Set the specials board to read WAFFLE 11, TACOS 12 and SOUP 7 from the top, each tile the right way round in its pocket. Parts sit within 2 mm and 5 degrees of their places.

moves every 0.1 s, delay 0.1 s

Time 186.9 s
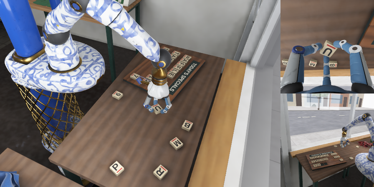C543 R517673416499600496586503550040t500476645i527512647m473512646e456559426

R506498568499493501500
R506498567499493501500
R505498567499493501500
R505499567499493500500
R506500567499493500500e514503529
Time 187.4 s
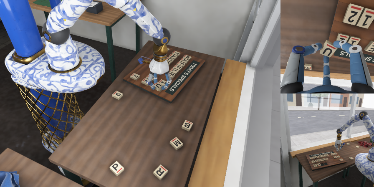C543 R520672452499600493579505561040t500476645i527512647m473512646e462554444

R506501566499493500500
R505501567499493500500
R505502567499493500500
R505503567499493500500
R505503566499493500500
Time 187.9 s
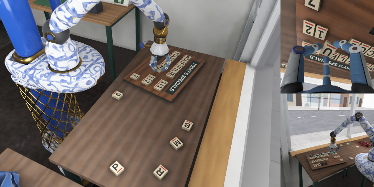C543 R523672487500600491571507570040t500476645i527512647m473512646e470557462

R505503568499493500500
R505504566499493500500
R505504558499494499500
R504503547500495499500
R502502533500496499500
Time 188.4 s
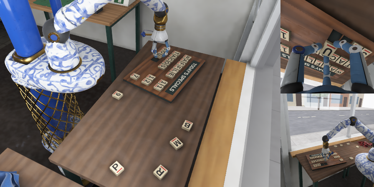C543 R526674521501599488562509578040t500476645i527512647m473512646e477567482

R501501520
R501501510
hold
hold
hold
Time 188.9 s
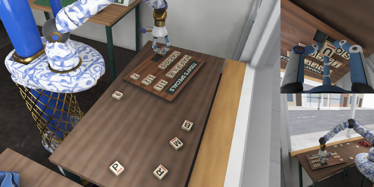C543 R527675531502599488559509580040t500476645i527512647m473512646e478571489

R500510500
R501520500501499501500
R501520500
R501512500e505509498
R500506500
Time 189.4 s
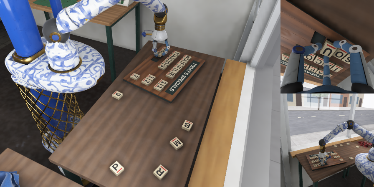C543 R528681531501599489558509581040t500476645i527512647m473512646e480574489

R500503501
R499501503
R499500504501500500500
R500501502505500500500
R500503499508500501500
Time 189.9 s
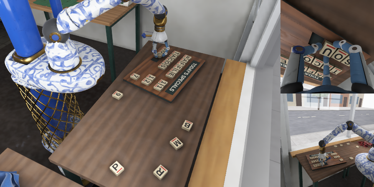C543 R528683532501599489558508581039t500476645i526512646m473512646e481576489

R500503497508500502500t500497501i496502499m505501499
R500503497507500502500t500490501i503505500m498505500
Rt500486501i507508500m494507500
Rt500488501i507508501m493508501
Ri507506500m493508501
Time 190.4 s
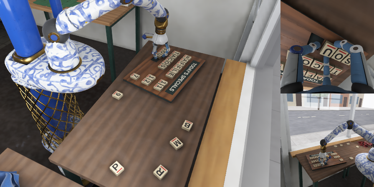C543 R528684532500600501558500581048t500467646i529515646m472513646e482576482

Ri504503500m493508501
Ri503502500m494507501
Ri501500500m494506501
Ri500499500m494506501
Ri499499500
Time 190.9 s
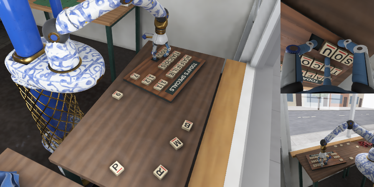C543 R527684532500600501558499581063t500461647i535520646m467520646e482576482

R500498499
R500492499m496503502
R499485496500502500500m499500501
R497480490500506500500m503496500
R494481478500512500500m504496499
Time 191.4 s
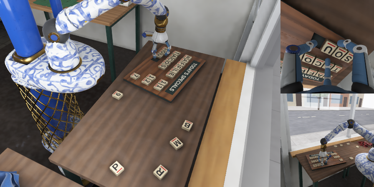C543 R527680531500600501560499580066t500461647i534519646m462524647e481573482

R491486465500518500500
R487491451500525500500m502498500
R484494440500531501500m501499500
R482496435499534501500
R482497433499535501500
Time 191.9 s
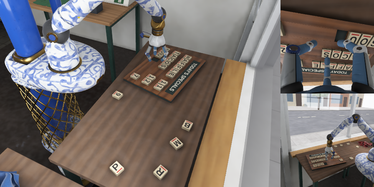C543 R521674507500600501588499548063t500461647i534519646m466520647e473560471

R482497433499535501500
R482497433500534501500
R482498433500535501500e480485475
R482498433499535501500e481488476
R482499433499534501500
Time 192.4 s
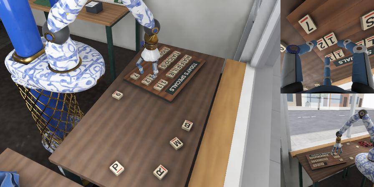C543 R511673472500600501599500486063t500461647i534519646m466520647e461549458

R481499433499534500500
R482500434499535500500
R482500433499535501500
R482501434500534501500
R482501433499535500500
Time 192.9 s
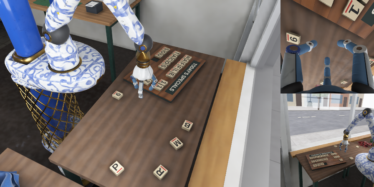C543 R501673437500600501571500430063t500461647i534519646m466520647e453546446

R482502434499535500500
R482502434499534501500
R482503433500534501500
R482503433499534500500e495512473
R482504434499534500500
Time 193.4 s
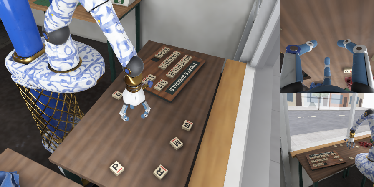C543 R492674402500600501515501401063t500461647i534519646m466520647e449549434

R482504434499535500500
R482504434499535500500
R482504434499534500500
R483505438499532500500
R486504447499527500500
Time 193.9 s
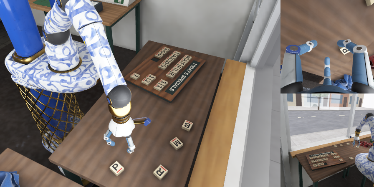C543 R482676366500600501453501412063t500461647i534519646m466520647e448559419

R490503460499521500500
R493502474499514500500
R496501486499507500500
hold
hold
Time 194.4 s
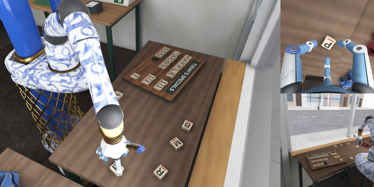C543 R477677351500600500430500428063t500461647i534519646m466520647e449568411

R501500500500500500500
hold
hold
R502509502
R504518503
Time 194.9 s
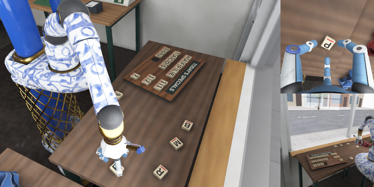C543 R477678351500600500430500428063t500461647i534519646m466520647e449568411

R503521502
R501518501t500503500i498499500m502499500
R500513500t500509500i493496500m507496500
R500508500t500512500i490494500m510494500
R500503500t500501500i498499500m502499500
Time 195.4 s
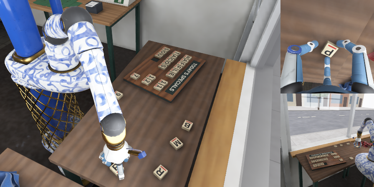C543 R479687351500600500430500428054t500466647i531517647m469518647e451574409

Rt500505498i493496498m507496498
Rt500504498i493497497m507496497
hold
hold
R499493500i494498499
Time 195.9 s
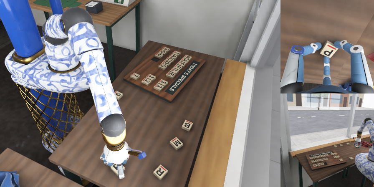C543 R479687351500600500430500428042t500474645i527514645m473513646e451574409

R500487501
R501481506500496500500
R504479514500492500500
R507478527501485500500
R510479540501478500500
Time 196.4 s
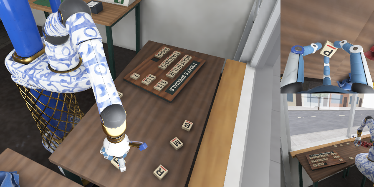C543 R480679355500600500436500423042t500474645i527513646m473513646e450568412

R513485552501472501500e495472523
R515492559502468501500e497476524
R516495563502465501500e499479525
R516496563502465501500
R515496564502465501500
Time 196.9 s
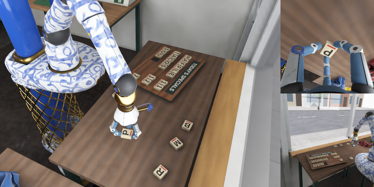C543 R487674384499600501486501401041t500474645i527513646m473513646e448555424

R515497564502465501500
R516497563501465501500
R516497563501465502500
R516498563501465502500
R516499564501465502500
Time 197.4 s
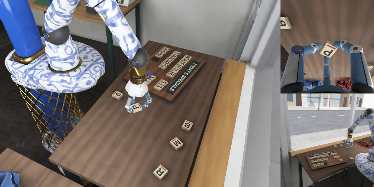C543 R495672418495600500549503413041t500474645i527513646m473513646e450548438

R516499563501466501500
R515499564501466501500
R515500563501466501500
R516500563500465502500e514504519
R516501563500465502500
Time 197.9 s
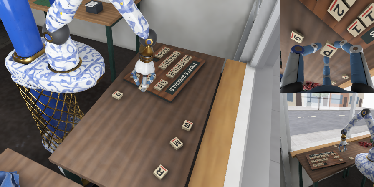C543 R504672451493600497591505459041t500474645i527513646m473513646e455546451

R516501563500466501500
R515502563500466501500
R515502563500465500500
R515503563500465500500
R515503564500466500500
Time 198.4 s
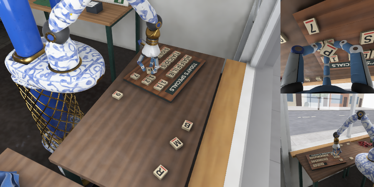C543 R512673485495600492597507522041t500474645i527513646m473513646e464551463

R516503563499466500500
R515504562499466500500
R513504555499470500500
R510503544500476500500
R507501530500483499500
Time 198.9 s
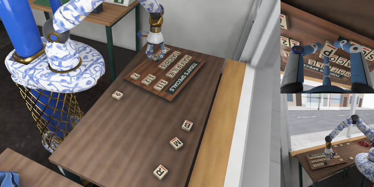C543 R520675516500599487569509572041t500474645i527513646m473513646e474561478

R505501519501489499500
R502500509
R501500502500498500500
hold
hold
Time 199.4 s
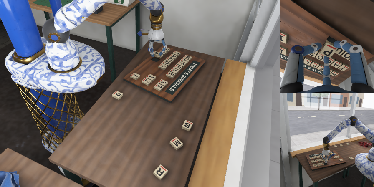C543 R522675523502599488558509581041t500474645i527513646m473513646e476565483

hold
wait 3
R500511500501501500500e506507497
R500521501502501500500
R501520501
R500512501501500500500
